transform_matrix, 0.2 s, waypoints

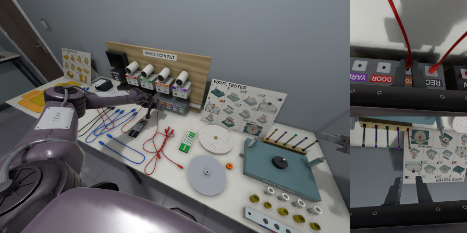R 553 -361 315, 76 20 -61, -26 97 0, 26. L 682 402 70, 64 0 -77, -1 100 0, 10. Base. Head 24 46. Camera 129 33 659, 63 28 -72, 41 -91 0
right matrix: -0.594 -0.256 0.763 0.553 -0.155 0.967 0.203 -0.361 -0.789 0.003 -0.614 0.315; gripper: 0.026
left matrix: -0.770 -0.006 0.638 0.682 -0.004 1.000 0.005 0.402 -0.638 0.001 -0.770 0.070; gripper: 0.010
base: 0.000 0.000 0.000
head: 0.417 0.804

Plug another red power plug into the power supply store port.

right matrix: -0.594 -0.256 0.763 0.554 -0.154 0.967 0.204 -0.361 -0.789 0.003 -0.614 0.315
left matrix: -0.771 -0.006 0.637 0.690 -0.003 1.000 0.005 0.402 -0.637 0.002 -0.771 0.070; gripper: 0.000
